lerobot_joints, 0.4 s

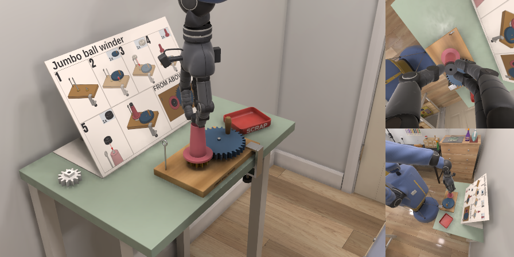R joints 164 5 -137 112 -26 56 -133, 587 54 158, 0 1 -100, 88 -47 0, 19, tips 0 -22 176, 15 20 178, -15 20 178. Torso joints 319. Base. Camera -44 681 651, 62 -60 -51, -70 -71 -1
{"j1.pos": 164.1, "j2.pos": 5.0, "j3.pos": -137.2, "j4.pos": 112.4, "j5.pos": -26.2, "j6.pos": 56.0, "j7.pos": -133.2, "grip.pos": 12, "thumb_x.pos": 0.0, "thumb_y.pos": -21.7, "thumb_z.pos": 176.1, "index_x.pos": 15.2, "index_y.pos": 20.1, "index_z.pos": 178.4, "middle_x.pos": -15.2, "middle_y.pos": 19.6, "middle_z.pos": 177.5, "t1.pos": 318.7, "forward.pos": 0.0, "left.pos": 0.0, "turn_left.pos": 0.0}

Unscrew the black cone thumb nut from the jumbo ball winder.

{"j1.pos": 162.6, "j2.pos": 6.4, "j3.pos": -134.8, "j4.pos": 112.2, "j5.pos": -30.3, "j6.pos": 55.7, "j7.pos": -130.0, "grip.pos": 14, "thumb_x.pos": 0.0, "thumb_y.pos": -23.9, "thumb_z.pos": 176.3, "index_x.pos": 15.2, "index_y.pos": 22.5, "index_z.pos": 178.5, "middle_x.pos": -15.2, "middle_y.pos": 21.4, "middle_z.pos": 177.6, "t1.pos": 318.2, "forward.pos": 0.0, "left.pos": 0.1, "turn_left.pos": 0.0}
